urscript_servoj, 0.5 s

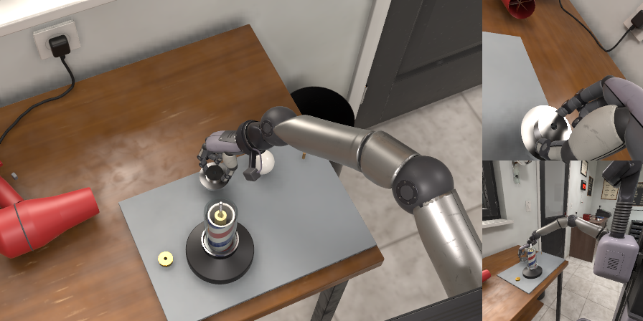R joints 113 5 28 60 4 -30 -31, 639 24 55, -14 22 -97, 84 54 0, 17, tips 13 18 104, 12 59 105, 5 37 59, -8 34 53. Torso joints 684. Base. Camera 12 345 1367, 42 -25 -87, -47 -88 3
servoj([1.9791, 0.0951, 0.4892, 1.0450, 0.0777, -0.5167, -0.5385])
rq_move(200)
set_thumb([0.013, 0.018, 0.104])
set_index([0.012, 0.059, 0.105])
set_middle([0.005, 0.037, 0.059])
set_ring([-0.008, 0.034, 0.053])
set_torso([0.684])
set_base([0.000, 0.000, 0.0000])

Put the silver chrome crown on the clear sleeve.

servoj([2.2519, 0.0928, 0.4813, 1.1143, 0.0815, -0.6985, -0.4330])
rq_move(247)
set_thumb([0.014, 0.030, 0.102])
set_index([0.014, 0.048, 0.103])
set_middle([0.005, 0.037, 0.056])
set_ring([-0.008, 0.034, 0.050])
